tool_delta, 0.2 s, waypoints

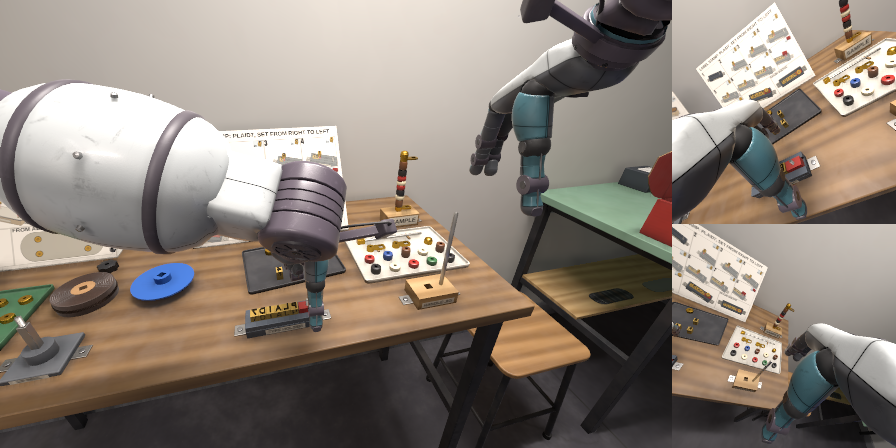R 231 141 386, 0 100 0, 3 0 100, 119, tips 21 -14 152, 30 130 154, 6 130 155. L -54 351 404, -2 100 6, 31 6 -95, 85, tips 21 13 152, 22 -129 153, 9 -55 93. Camera 424, 0 48 88, 100 0 0

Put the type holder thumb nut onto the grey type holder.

R500500500 L499494497499500500489t500491501i500505501m500500500
